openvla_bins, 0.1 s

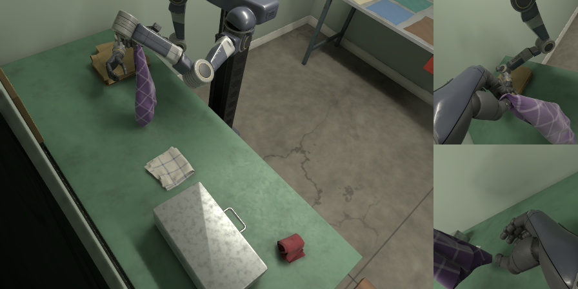R -471 -345 1539, 58 77 -25, -78 45 -42, 27, tips 15 26 125, 21 68 125, 4 68 126, -13 69 122, -28 70 109. L -321 -388 1237, -12 47 88, 14 88 -45, 0, tips 12 -48 121, 20 -55 125, 4 -56 125, -13 -50 122, -27 -53 109. Base. Camera 2041, 10 -59 -80

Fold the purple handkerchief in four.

129 128 129 128 129 128 72 128 128 128 128 128 128 128 128 128 128 128 128 128 128 128 128 127 129 127 132 134 0 128 128 128 128 128 128 128 128 128 128 128 128 128 128 128 128 128 128
